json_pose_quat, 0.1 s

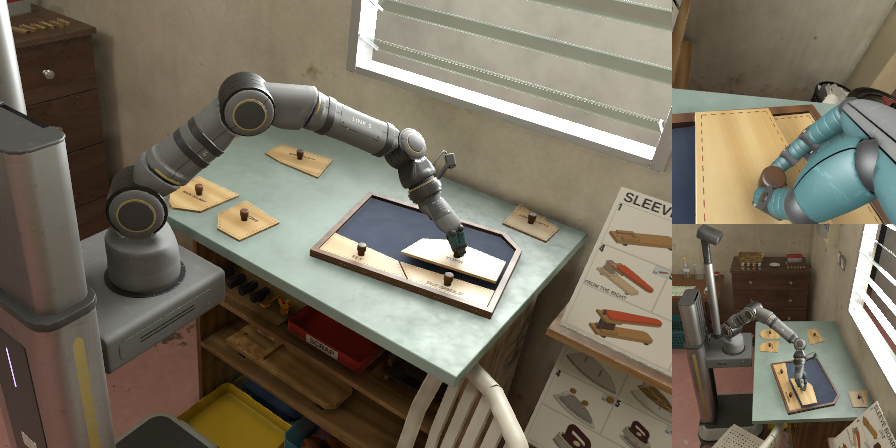R 443 -452 915, 35 -25 -90, -59 -81 0, 6, tips 13 27 104, 13 52 105, 6 38 53. Base. Camera -567 -847 1588, 71 48 -52, 60 -80 8
{"arm": {"position": [0.443, -0.452, 0.915], "rotation": [0.066, 0.928, -0.302, 0.208], "gripper": 0.006, "thumb": [0.013, 0.027, 0.104], "index": [0.013, 0.052, 0.105], "middle": [0.006, 0.038, 0.053]}, "base": [0.000, 0.000, 0.000]}

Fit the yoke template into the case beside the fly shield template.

{"arm": {"position": [0.442, -0.452, 0.912], "rotation": [0.071, 0.929, -0.301, 0.204], "gripper": 0.000, "thumb": [0.014, 0.035, 0.102], "index": [0.014, 0.045, 0.103], "middle": [0.006, 0.037, 0.053]}}
